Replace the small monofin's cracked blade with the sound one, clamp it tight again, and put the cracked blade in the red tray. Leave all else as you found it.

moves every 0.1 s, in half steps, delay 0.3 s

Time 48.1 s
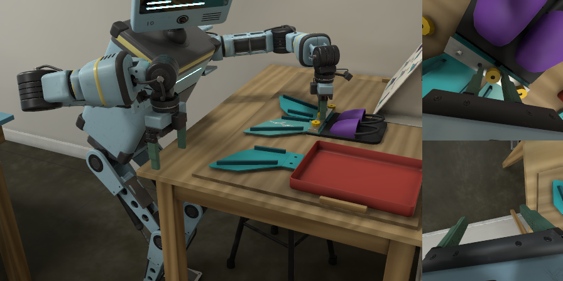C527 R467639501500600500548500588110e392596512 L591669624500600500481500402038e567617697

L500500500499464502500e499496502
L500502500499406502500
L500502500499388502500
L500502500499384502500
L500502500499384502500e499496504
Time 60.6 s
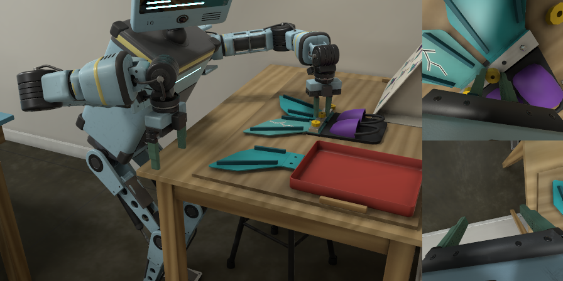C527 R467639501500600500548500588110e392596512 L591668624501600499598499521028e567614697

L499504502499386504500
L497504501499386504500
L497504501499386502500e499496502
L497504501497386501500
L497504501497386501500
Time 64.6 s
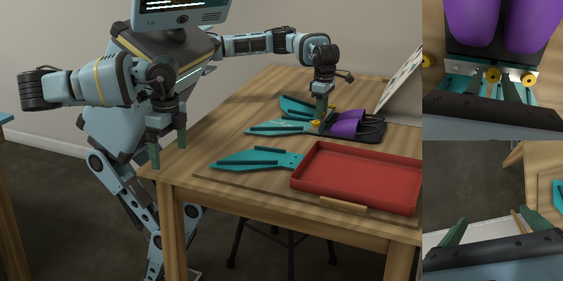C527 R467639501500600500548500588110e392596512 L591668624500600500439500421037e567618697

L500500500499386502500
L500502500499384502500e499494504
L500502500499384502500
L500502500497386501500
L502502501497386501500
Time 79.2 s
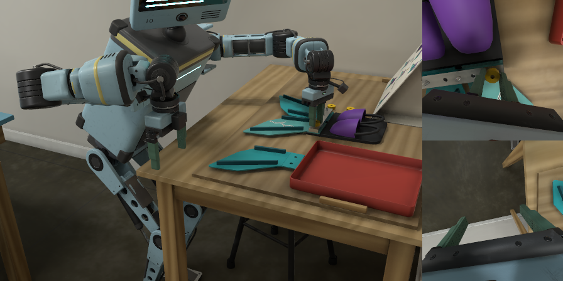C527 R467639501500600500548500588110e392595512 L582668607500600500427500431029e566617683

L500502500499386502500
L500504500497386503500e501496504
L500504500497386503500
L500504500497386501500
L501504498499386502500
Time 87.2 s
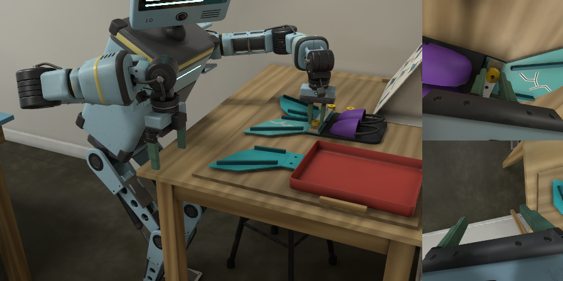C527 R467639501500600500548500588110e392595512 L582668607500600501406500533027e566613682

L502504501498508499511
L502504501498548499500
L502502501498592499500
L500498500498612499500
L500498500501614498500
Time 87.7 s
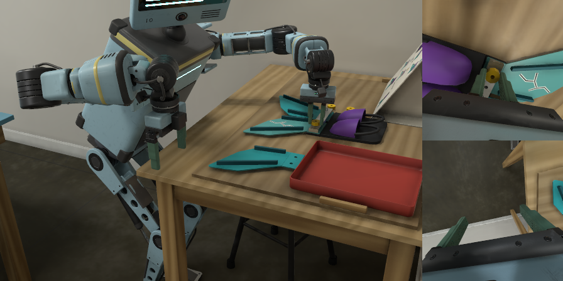C527 R467639501500600500548500588110e392595512 L582668607500600500407500537034e566613682

L500498500501614498500e499498502
L501498498501614498500
L500498500499614497500
L500500500498614499500
L500502500500614500500
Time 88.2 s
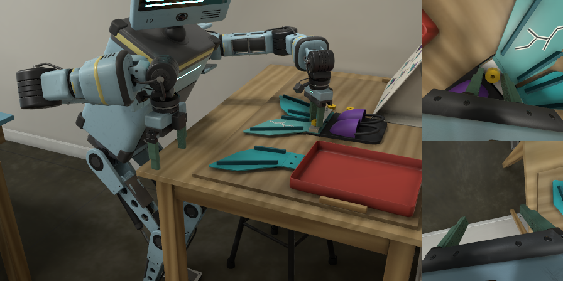C527 R467639501500600500548500588110e392595512 L582668607500600500484500599038e566614682

L500500500501614498500
L500498500501614498500
L500500500501614498500e499498502
L500500500501614498500
L500500500501614498500
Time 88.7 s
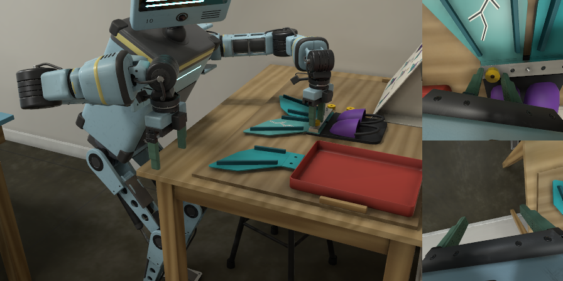C527 R467639501500600500548500588110e392595512 L582667607500600500579500561038e566616683

L500500500500614500500
L500500500500614500500
L500500500501614498500
L500502500501614498500
L500502500500614500500e500498500
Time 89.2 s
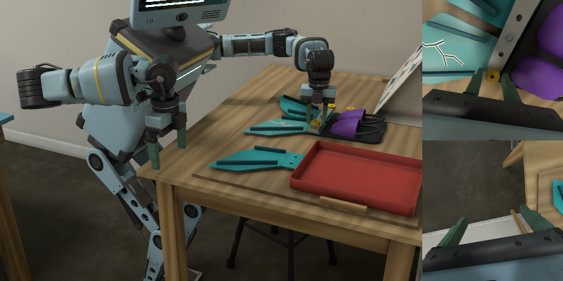C527 R467639501500600500548500588110e392595512 L582667607500600500592500461038e566616683

L500500500500614500500
L500498500501614498500
L500500500501614498500
L500500500501614498500
L500500500500614500500
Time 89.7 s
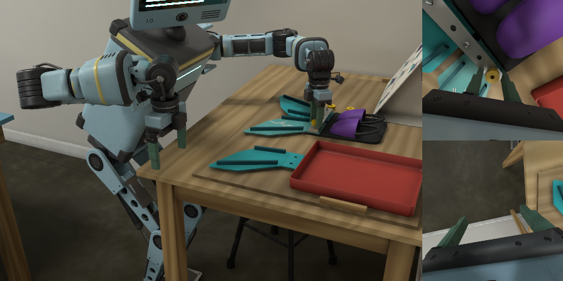C527 R467639501500600500548500588110e392595512 L582667607500600500510500400038e566617683

L500500500500608500462
L500500500500536500500
L500500500500448500500e500492500
L500500500500398500500
L500502500500386500500
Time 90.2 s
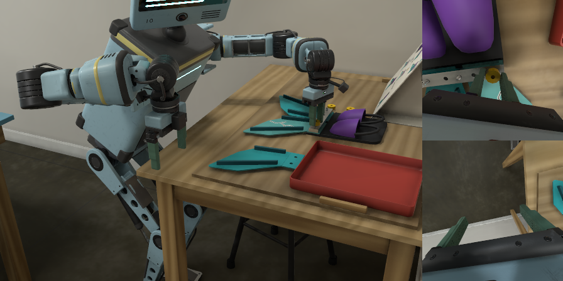C527 R467639501500600500548500588110e392595512 L582667607500600499423499437029e566618683

L500502500499386502500
L500502500499386502500
L500502500499386502500
L500504500499386502500
L501504498499386502500e499496502
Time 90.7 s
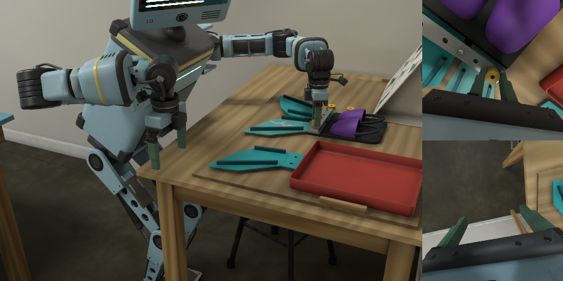C527 R467639501500600500548500588110e392595512 L582667607500600500506500400028e566617683

L501504498499386502500
L501504498499386502500
L501504498497384501500
L501504498497384501500
L501504498497386503500
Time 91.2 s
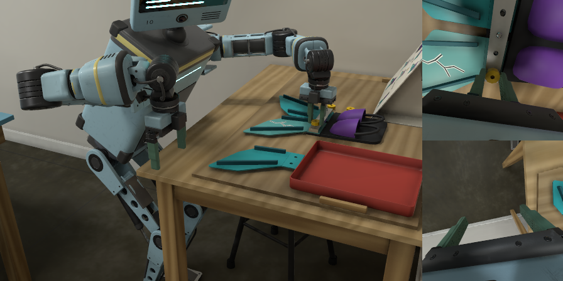C527 R467639501500600500548500588110e392595512 L582667607501600500590500457028e566616682

L501504498497386503500e500494500
L501504498499386502500
L503504499499386502500
L503504499497386501500
L503504499497386501500
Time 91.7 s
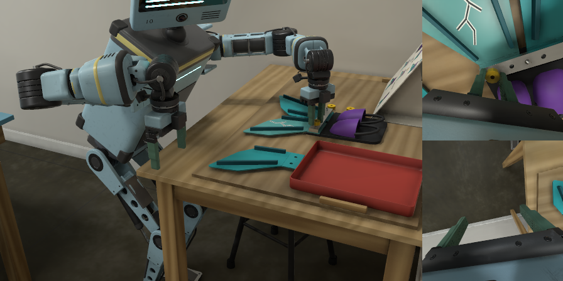C527 R467638501500600500548500588110e392595512 L582667607501600500581499558028e566616683

L503504499497386501500
L503504499497384501500e500492500
L503504499497384501500
L503504499497386501500
L503504499497386501500
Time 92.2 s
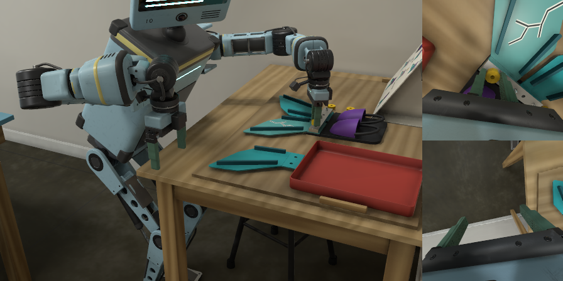C527 R467639501500600500548500588110e392595512 L582667607500600501488499599028e566615682

L502504501497386501500
L502504501498416499500
L502504501500460500500
hold
hold
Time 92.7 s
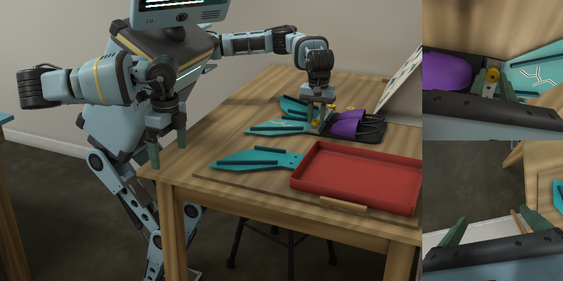C527 R467639501500600500548500588110e392595512 L582667607500600500408500540028e566613682

L502504501500548500510
L502504501500596500500
L502500501501614498500
L500496500499614497500
L498496499501614498500e499498502
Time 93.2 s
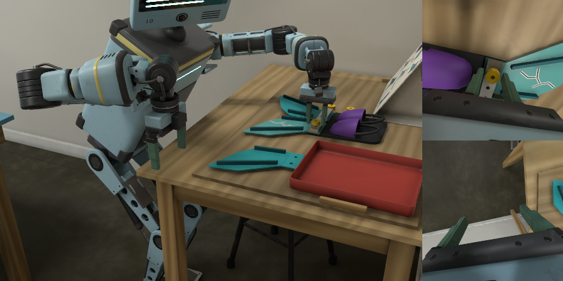C527 R467639501500600500548500588110e392595512 L582668607500600500415500552038e566614682

L500498500501614498500
L500498500500614500500
L502500501500614500500
L500500500501614498500
L500500500501614498500
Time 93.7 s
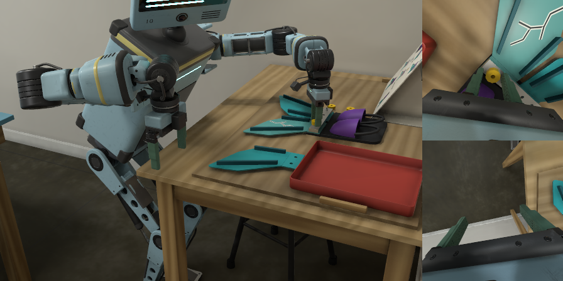C527 R467639501500600500548500588110e392595512 L582667607500600500505500600038e566614682

L500500500501614498500e499496502
L500500500500614500500
L500500500500614500500
L500502500500614500500
L500500500499614497500
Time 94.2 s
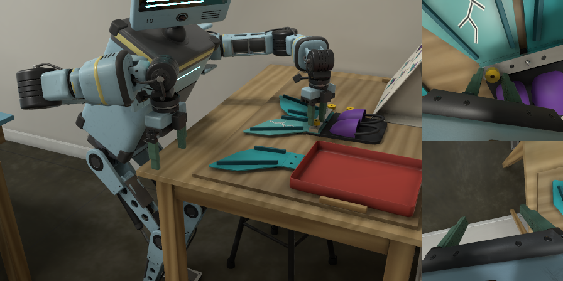C527 R467639501500600500548500588110e392595512 L582667607500600500590500544038e566615682

L500500500499614497500
L500500500501614498500
L500500500501614498500
L500500500500614500500
L500500500502614501500e499496496
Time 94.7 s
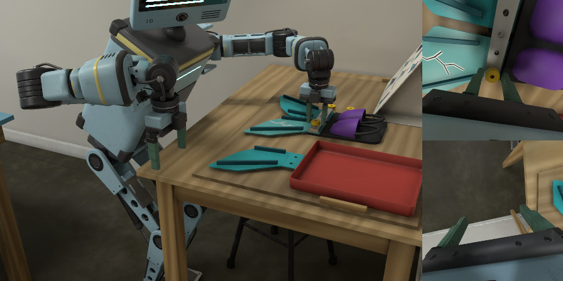C527 R467639501500600500548500588110e392595512 L582667607500600499582499442038e566617683

L500500500501614498500
L500500500501614498500
L500502500501614498500
L500500500501614498500
L500500500500608500462
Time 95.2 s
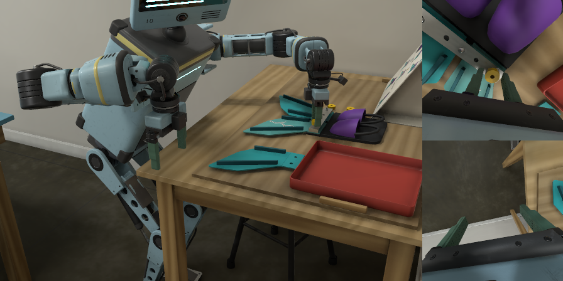C527 R467639501500600500548500588110e392595512 L582667607500600500489500401038e566617683

L500500500500538500500
L500500500500448500500
L500500500500398500500e499492502
L500500500499386502500
L500500500499386502500
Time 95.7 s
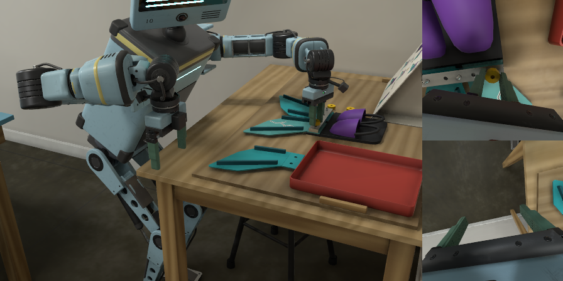C527 R467639501500600500548500588110e392595512 L582667607500600500429500429029e566618682

L500502500499386502500
L500502500499386502500
L500502500499386502500
L501502498499386502500e499496502
L501502498499386502500
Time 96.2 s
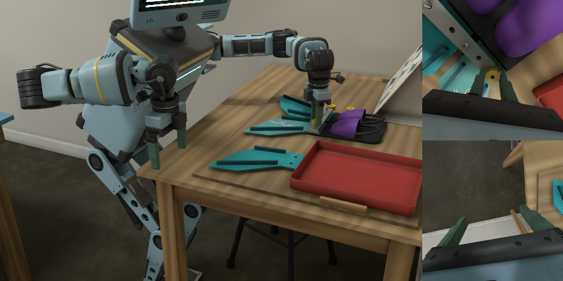C527 R467639501500600500548500588110e392595512 L582667607500600500527500404029e566617683

L501502498497386501500
L501504498497384501500
L501504498499384502500
L501504498499386502500e499494497
L501504498497386501500
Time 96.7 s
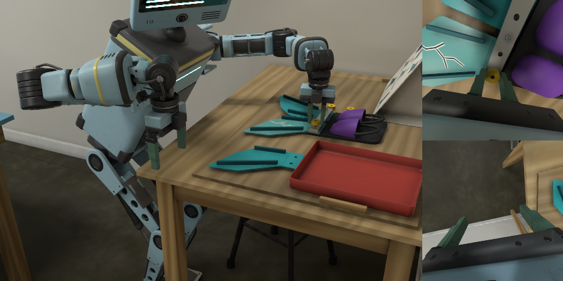C527 R467639501500600500548500588110e392595512 L582667607500600500597500477029e566616683

L501504498497386501500
L501504498497386501500
L503504499499386504500
L503504499497386503500
L503504499497386501500e501496504
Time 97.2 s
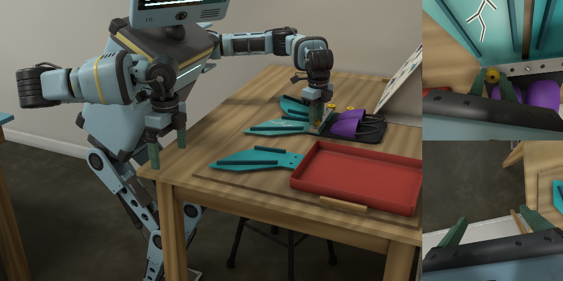C527 R467639501500600500548500588110e391594512 L582667607501600500567499574029e566615683

L503504499497386501500
L503504499497386501500
L503504499497384501500
L502504501497384501500
L502504501499386502500e499494502
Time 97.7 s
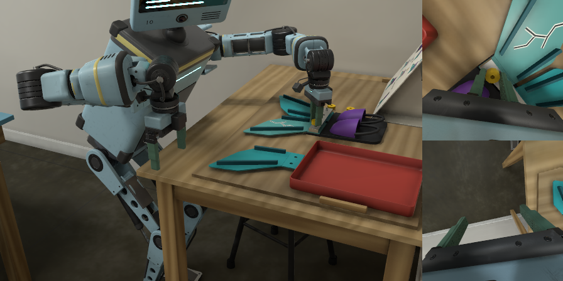C527 R467639501500600500548500588110e392595512 L582667607500600501468499595029e566614682

L500500500499416502500
L500494500500462500500
L502488501
L500482500
L500486500
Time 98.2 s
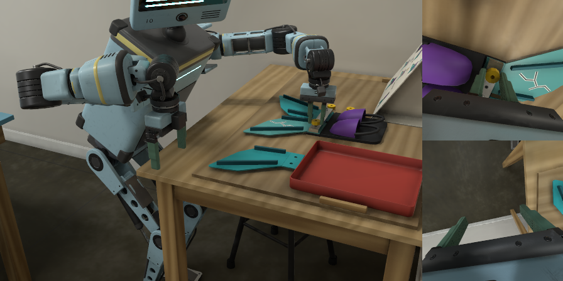C527 R467639501500600500548500588110e392595512 L582667607500600500405500532029e566613683

hold
hold
L497496501
L487484515500504500500
L475472532500510500500
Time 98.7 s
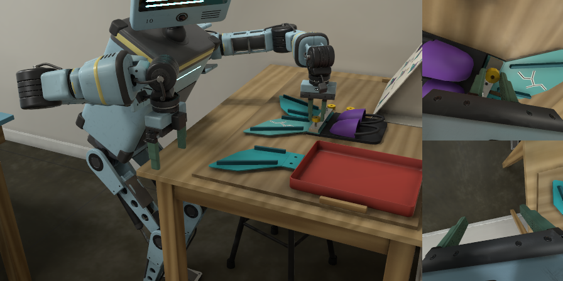C527 R467639501500600500548500588110e392595512 L582664607500600500405500532029e566612683

L455478552500516500500
L438492570500520500500
L433500579500522500500
L433502579501522503500e492494580
L432502578501522503500e488496578
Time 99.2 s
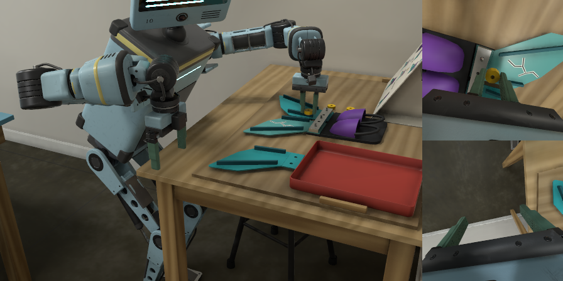C527 R467639501500600500548500588110e392595512 L575660616501600500408501540029e566610690

L432502576502522501500
L438516572502522501500
L448532561502522501500
L469550536501518503500
L489558513499514502500
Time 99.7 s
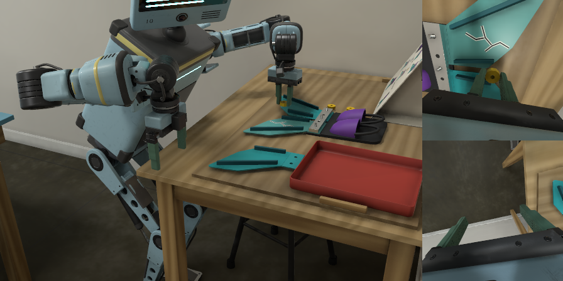C527 R467639501500600500548500588110e392595512 L557661637501600499418501558029e564610712

L497552501500510500500
L500536500
L500516500
L500506500
hold
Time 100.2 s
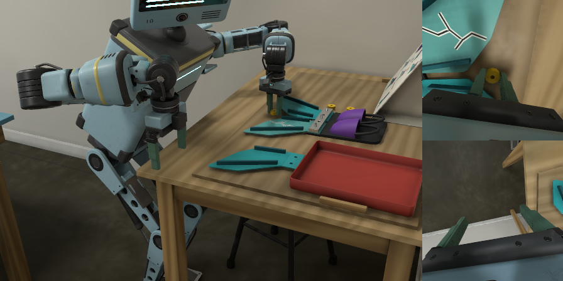C527 R467639501500600500548500588110e392595512 L552673644500600500427500568029e563616720

hold
L500502500500500500517
hold
hold
hold
L500484500500498500500
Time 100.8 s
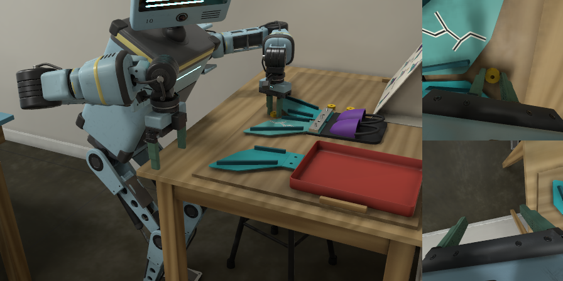C527 R467639501500600500548500588110e392595512 L552674644500600500427500568037e563617720

Re500500500 L500456500500494500500e497474501
L512434496500490500500e499464497
L528426486500488500500e499464489
L553440475499488502500e503472478
L575468464499486502500
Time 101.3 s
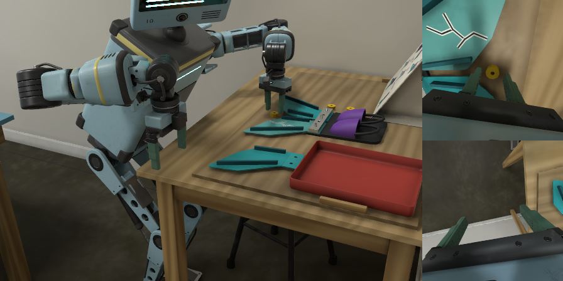C527 R467639501500600500548500588110e392595512 L552668644501600500425501566046e563615720

L589490456500486500500
L591500455501486498500
L589502456501486498500
L585502459500486500500
L578502463500488500500
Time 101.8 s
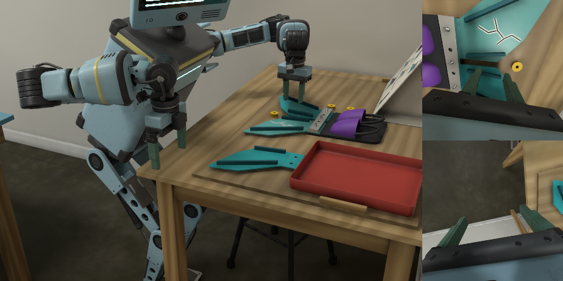C527 R467639501500600500548500588110e392595512 L570658635500600499417500556046e564610713

L565502469501490498500
L543502479
L518502491499498497500
hold
hold
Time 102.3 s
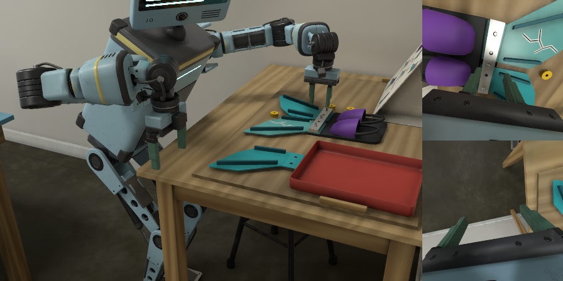C527 R467639501500600500548500588110e392595512 L590658624499600500412499547046e566610698

hold
L501524498
L503546499
L502554501e503516499
L500548500
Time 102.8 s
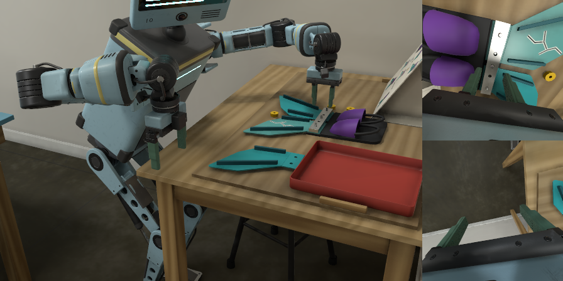C527 R467639501500600500548500588110e392595512 L591658624500600499411500546046e566610697

L500538500
L499528502
L500512500
L500504500
hold
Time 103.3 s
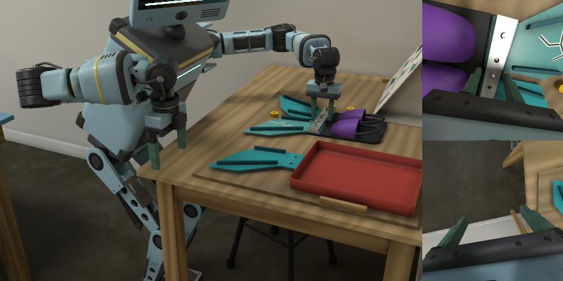C527 R467639501500600500548500588110e391594512 L591671624500600500411500547046e567615697

L500500500500500500460
L500500500500500500460
L500500500500500500460
L500500500500500500468
hold
hold
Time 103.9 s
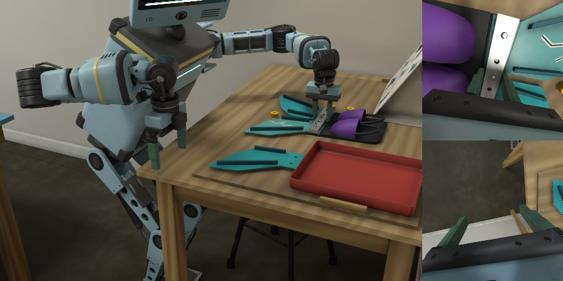C527 R467639501500600500548500588110e391594512 L591672624500600500411500547032e567616697

L500486500
L500470500
L500460500
L500462500
L500476500
hold
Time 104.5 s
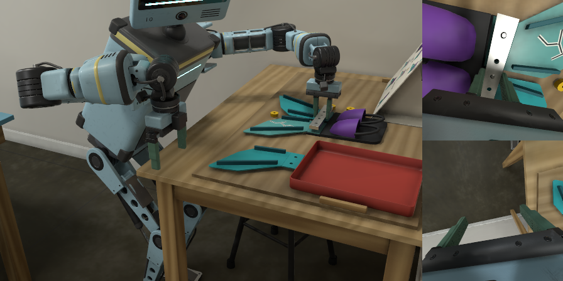C527 R467639501500600500548500588110e391594512 L591668624500600500411500546032e567615697

hold
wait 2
R498502499
R496504501503502499500
R496506501
R496506501503502497500e491508501
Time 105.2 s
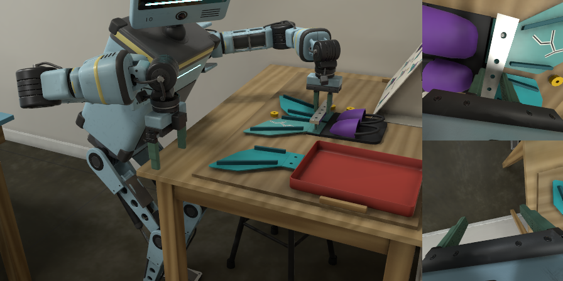C527 R467639501500600500548500588110e391594512 L591664624500600500411500546032e566613697

R496508501503504497500e489510501
R493510502505504497500e487516500
R492512504506504496500e487520500
R494514504508504496500e488524498
R498516506508502494500e491528497
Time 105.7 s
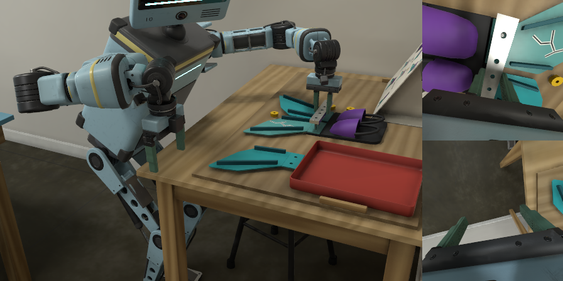C527 R466640501502600502550497586110e390597512 L591664624500600499411500547032e566612697

R499518508508502494500
R503520511508502494500
R506520515510502495500e496536494
R509520518510500495500e501542492
R512520521510498495500e505542491
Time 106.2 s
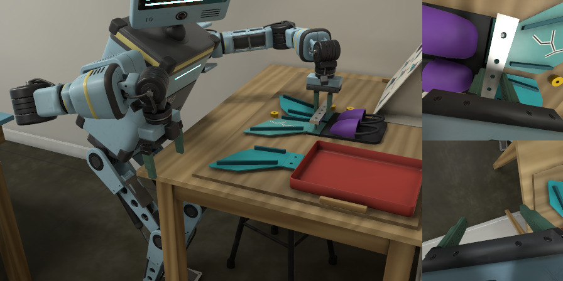C527 R465645503507599509552488584110e387604511 L591664624500600500411500547032e566613697

R517520525510496495500e510538491
R523520527510494495500e514536490
R526518530508494494500e518534489
R529516533508492494500e521536488
R532512536508490494500
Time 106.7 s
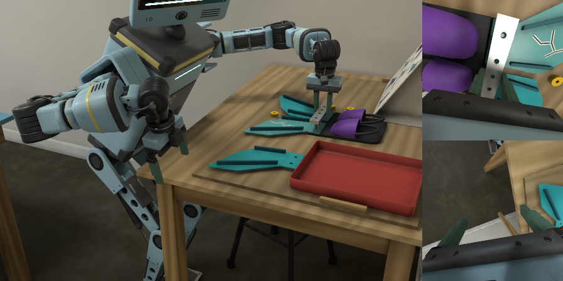C527 R469650509512597519550477584110e387614509 L591664624500600500411500547032e566612697

R535508539508488496500e537536485
R537506542505486497500e534510486
R538500544503484497500e541498486
R538500549501484496500e544504487
R537498548501484498500e546504488
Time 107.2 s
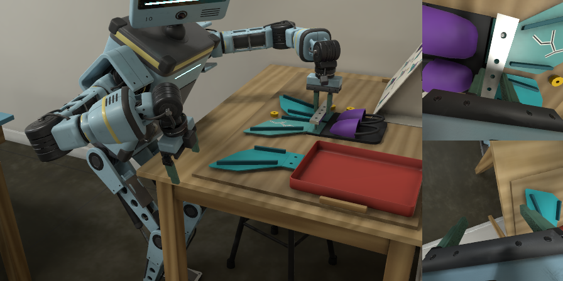C527 R477654517515595527542469586110e395624506 L591665624500600500411500547032e566612697

R534496543498484499500e550498489
R531494540496484499500e549492491
R527492539494484500500e547484493
R521490537491486501500e546482494
R518492534491486501500e539476496
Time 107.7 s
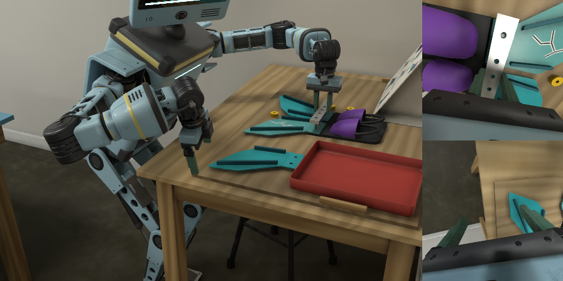C527 R487654529512595529528469591110e407625502 L591664624500600500411500547032e566612697

R518492529491486501500e539470498
R517490525489488503500e539470498
R511490523489490503500e536470499
R508490520489490503500e530466504 Le501500498
R508490515487492502500e526464504
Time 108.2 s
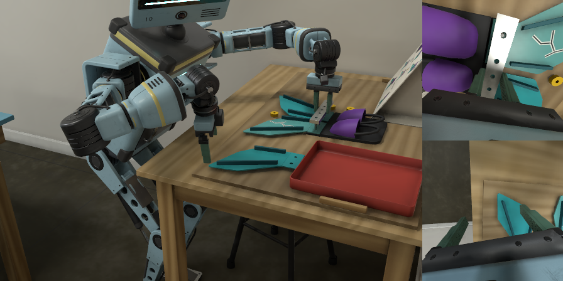C527 R493651538507597522516477596110e419619501 L591664624500600500411500547032e566612697

R506492513487492502500e524470504
R503492509489494503500e521468507
R503494505489496503500e515472505
R501494504489496503500e513476504
R501492503491496501500e515476507
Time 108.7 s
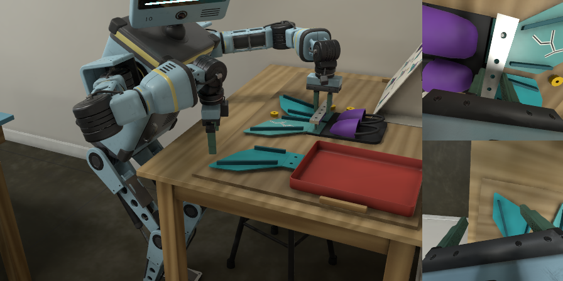C527 R496649543503599511508489599110e427610501 L591664624500600500411500547032e566613697

R501496503493498502500e507478504
R501496503493498502500
hold
R500498500497500501500
R500498500498500499500
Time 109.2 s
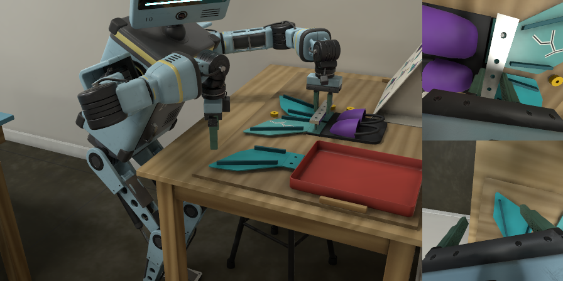C527 R496647544501600502505498600110e430603503 L591664624500600500411500547032e566613697

Re497492501
hold
hold
hold
R516504522499500496460 L504482518
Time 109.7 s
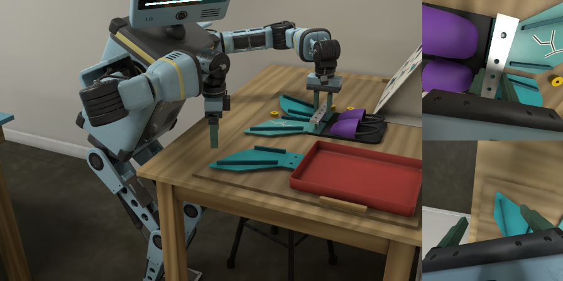C527 R496647544500600500505500600110e431602503 L591664624500600500411500547032e566613697

R534510549501500490460 L512466540
R548514571501500485460 L521464562
R554514579499500483460e569484521 L524476578
R557514582499500483460e572482524 L526484585
R559514583500500481500e576488530 L528488587
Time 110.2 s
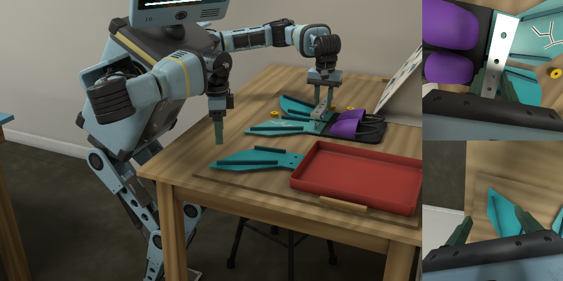C527 R501648551505600500505500600082e436601504 L593660629500600499412501547032e566611701

R559514583500500481500e580490537 L527492583
R556514584500500481500e577490541 L523494575
R557514582500500481500e577492547 L521494564
R559516583500500481500e576494551 L516494552
R559514583502500482500e573494558 L509496528
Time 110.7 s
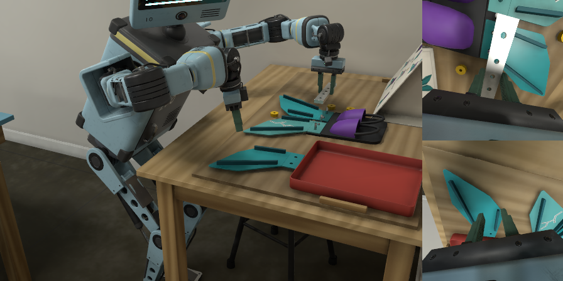C527 R517652573521598499505500600035e456597511 L600656652500600499411500547032e563611717

R557514580502500482500
R554514577500500481500 L498498499
R552512572499500483500
R544510563501500485500
R536508550500498487500e533500545
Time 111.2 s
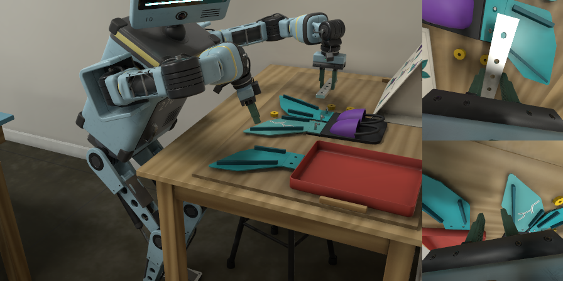C527 R534656595537593499505500600035e477595526 L603656661500600499411500547032e561611724

R520504528e518498527
hold
hold
hold
hold
